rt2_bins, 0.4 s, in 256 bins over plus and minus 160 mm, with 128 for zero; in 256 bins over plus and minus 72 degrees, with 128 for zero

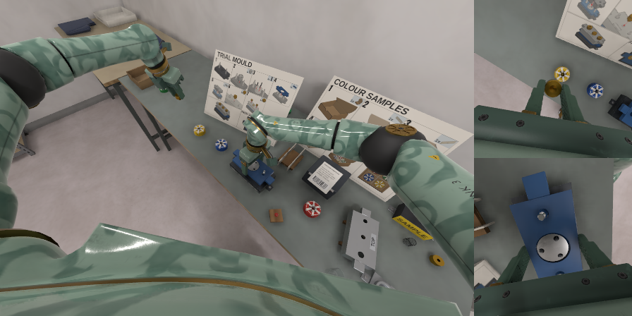R 463 18 62, -1 0 -100, -82 58 1, 80. L 634 352 215, 29 -7 -95, -25 -97 -1, 27. Base. Camera 120 14 613, 55 11 -83, 19 -98 0

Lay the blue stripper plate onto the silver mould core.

0 128 128 113 128 128 128 94 128 128 128 128 128 128 255 128 128 128
